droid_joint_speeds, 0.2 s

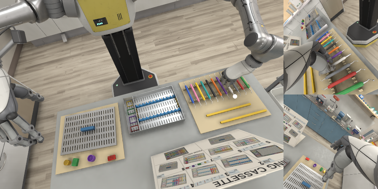R joints 92 64 -59 87 -103 84 -136, 680 -206 395, 0 0 -100, 100 0 0, 104, tips 9 -10 133, 25 112 135, 7 113 135, -11 113 131. L joints 36 78 -40 89 110 -77 -77, 548 515 48, 0 17 -99, -2 99 17, 1, tips 16 -38 135, 17 -63 135, 7 -47 80, -11 -43 71. Torso joints 752. Base. Camera 882 85 721, -50 -2 -87, 21 97 -15

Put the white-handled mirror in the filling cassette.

[0.01, 0.00, 0.00, -0.01, 0.01, 0.01, -0.01, 0.00, 0.000, 0.000, 0.000, 0.000, 0.000, 0.000, 0.000, 0.000, 0.000, 0.000, 0.000, 0.000, 0.06, -0.01, -0.20, -0.05, 0.03, 0.13, -0.08, 1.00, 0.002, -0.010, 0.000, 0.003, 0.005, -0.001, 0.000, 0.000, 0.000, 0.000, 0.000, 0.000, -0.008, 0.000, 0.000, 0.00]
